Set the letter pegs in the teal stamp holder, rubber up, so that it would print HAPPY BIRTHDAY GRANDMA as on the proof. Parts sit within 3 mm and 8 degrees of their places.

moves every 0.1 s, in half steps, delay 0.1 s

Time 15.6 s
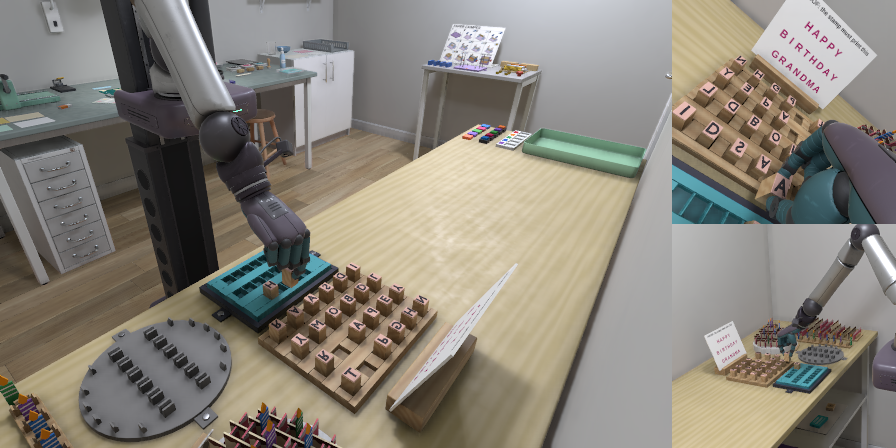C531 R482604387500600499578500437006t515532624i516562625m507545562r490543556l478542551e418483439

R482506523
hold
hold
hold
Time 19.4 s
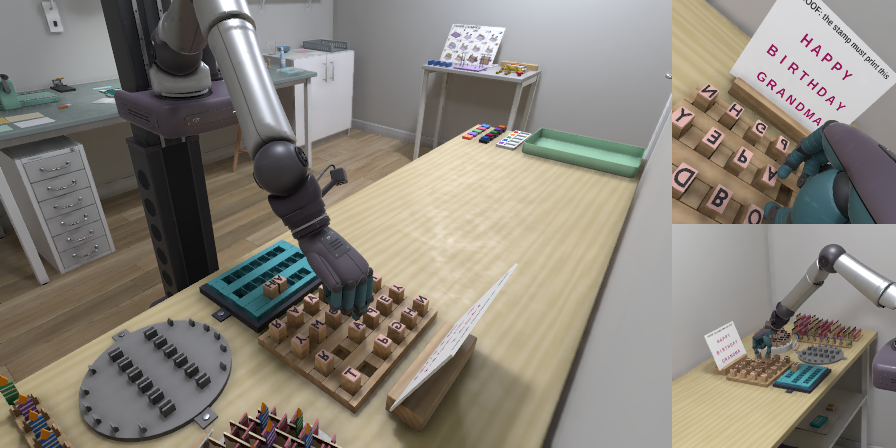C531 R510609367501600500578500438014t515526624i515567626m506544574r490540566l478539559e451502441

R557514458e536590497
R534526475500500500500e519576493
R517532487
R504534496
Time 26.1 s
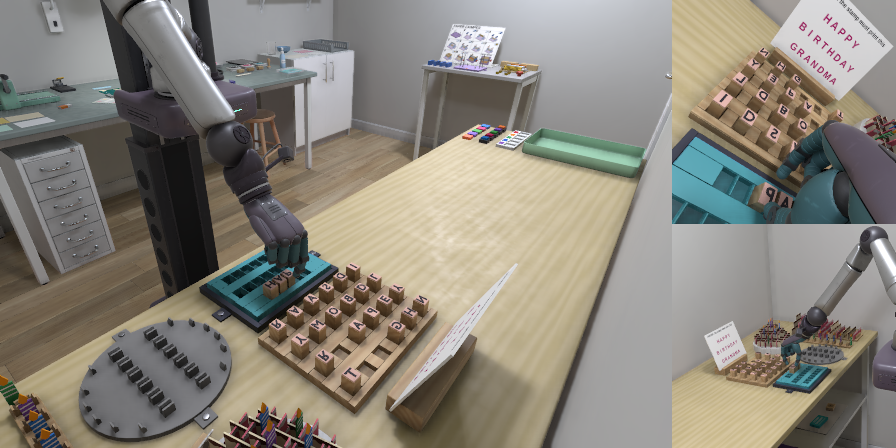C531 R483610395500600500577500436015t515526624i516566626m506544566r490541558l478541552e410489434

R574496458500498500500m500500502l500499502
R586498451m500500502r500500502l500500502
R595498445500498500500m500500502r500500502
R597496443500498500500r500500502l501500502
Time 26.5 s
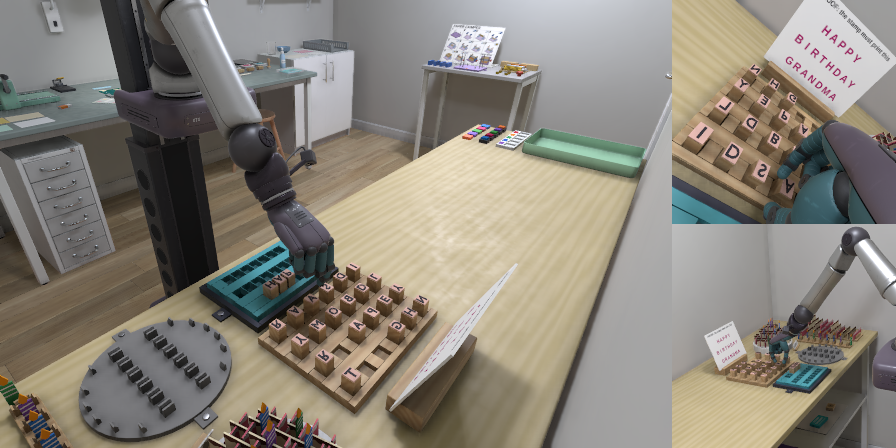C531 R497609386500600500577500436015t515526624i515567626m506544570r490540563l478539556e435488440

R595496445m500500502r500500502
R588498447498498500500m500500502r500500502l500500502
R576504456498498500500m500500502r500500502l500500502
R557514466m500500502
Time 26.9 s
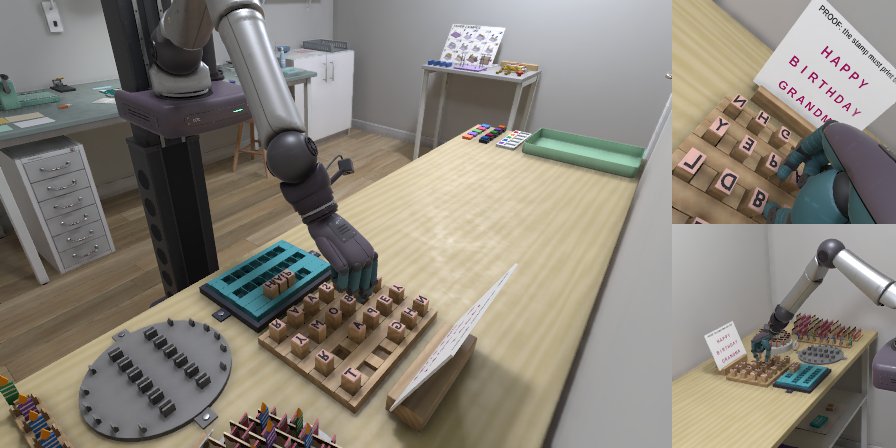C531 R512609377500600500578500437015t515526624i515567626m507544572r490540565l478539558e452495445

R536526479
R517536489
R506534496
R500528500
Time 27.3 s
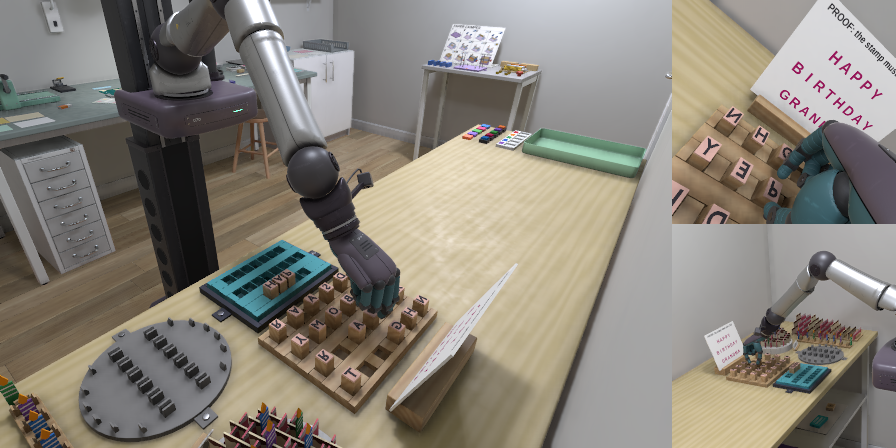C531 R518615373500600500578500438015t515526624i515567626m507544574r490540566l478539559e459505445

R498514500
hold
hold
R498500502
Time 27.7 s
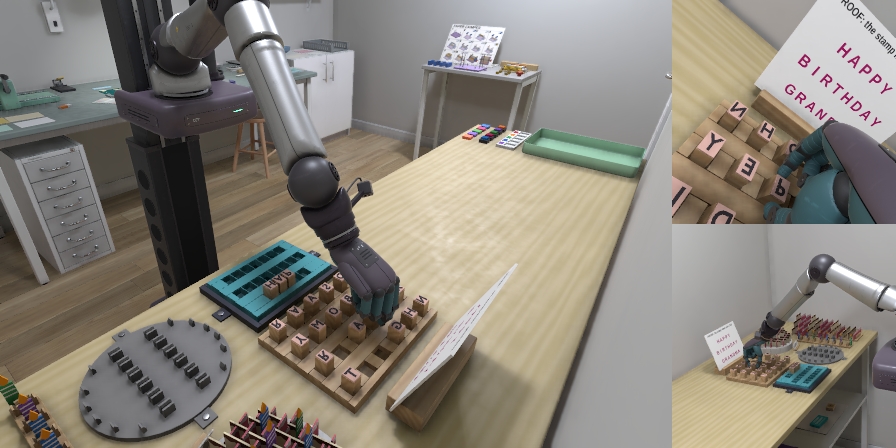C531 R519616373500600500578500438015t515526624i515567626m507544574r490540566l478539559e459507444

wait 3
Rt500504501i500495500
hold
Rt500504500i500494500
Rt500503500i500498500
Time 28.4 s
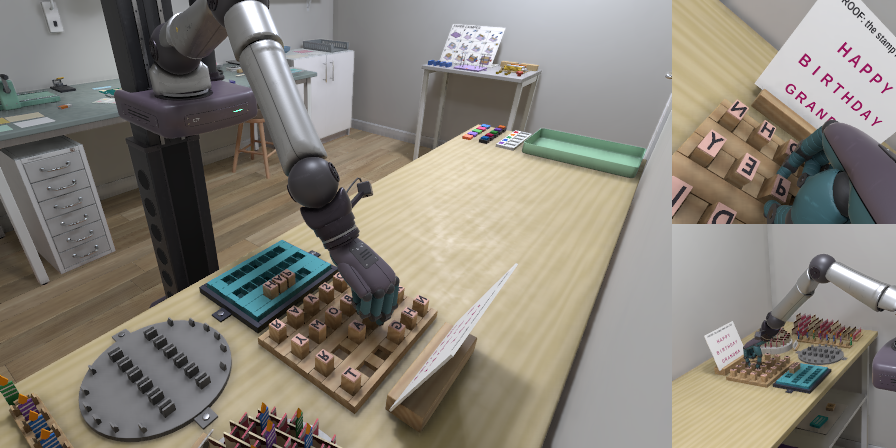C531 R518617373500600500578500438010t515528625i515563626m507544574r490540566l478539559e459507444

Rt501516495i502485495m500499499r500500499l501500499
Rt503530488i505471487m500500497r500500497l501500497
Rt505540480i508461478
Rm500500497r500500497l501500497
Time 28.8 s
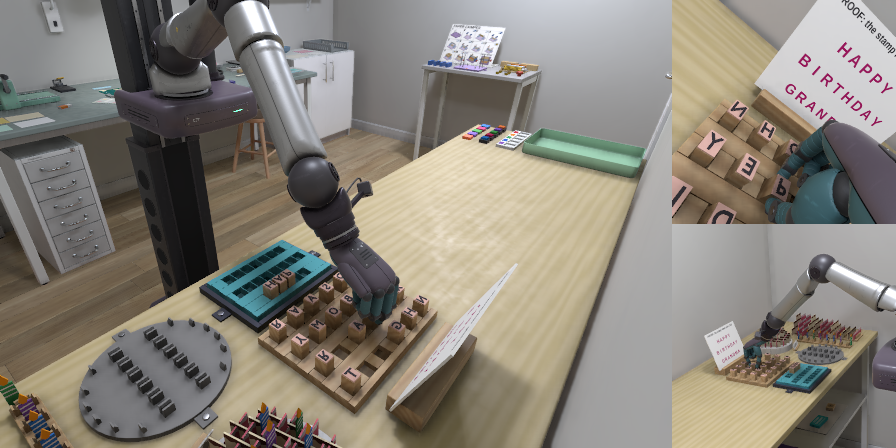C531 R518617373500600500578500438006t515531624i516562626m507544572r490540564l479539557e459507444

R498490500t505539481i507460477m500500497r500500497l500500498
R498476500t506538481i508460477m500500497r500500497l500500498
R498456502m500500497r500500497l500500498
R498440502
